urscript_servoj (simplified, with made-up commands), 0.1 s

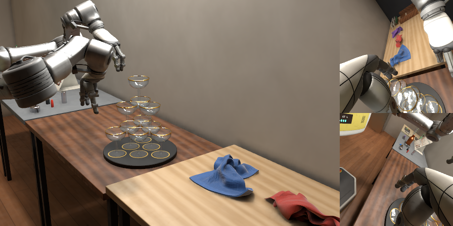R joints 77 87 -55 131 130 -63 -36, 456 -214 281, 0 0 -100, -8 100 0, 100, tips 9 -7 134, 26 110 136, 7 110 135, -11 43 71. L joints 86 36 -43 113 79 -87 37, 568 -60 389, 1 0 -100, -57 82 -1, 100, tips 9 7 134, 26 -109 136, 7 -109 135, -11 -44 71. Torso joints 642. Base. Camera 218 -1542 696, 36 88 -32, 92 -38 0
right: servoj([1.3405, 1.5181, -0.9609, 2.2840, 2.2721, -1.1040, -0.6196])
right: rq_move(9)
right: set_thumb([0.009, -0.007, 0.134])
right: set_index([0.026, 0.110, 0.136])
right: set_middle([0.007, 0.110, 0.135])
right: set_ring([-0.011, 0.043, 0.071])
left: servoj([1.5013, 0.6209, -0.7468, 1.9713, 1.3836, -1.5269, 0.6528])
left: rq_move(10)
left: set_thumb([0.009, 0.007, 0.134])
left: set_index([0.026, -0.109, 0.136])
left: set_middle([0.007, -0.109, 0.135])
left: set_ring([-0.011, -0.044, 0.071])
set_torso([0.642])
set_base([0.000, 0.000, 0.0000])

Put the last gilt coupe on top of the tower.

right: servoj([1.3408, 1.5171, -0.9614, 2.2833, 2.2710, -1.1048, -0.6192])
right: rq_move(8)
right: set_index([0.026, 0.109, 0.136])
right: set_ring([-0.011, 0.043, 0.072])
left: servoj([1.4948, 0.6419, -0.7295, 2.0689, 1.4092, -1.5520, 0.7312])
left: rq_move(9)
left: set_thumb([0.009, 0.006, 0.134])
left: set_index([0.026, -0.110, 0.136])
set_base([0.000, 0.000, 0.0005])
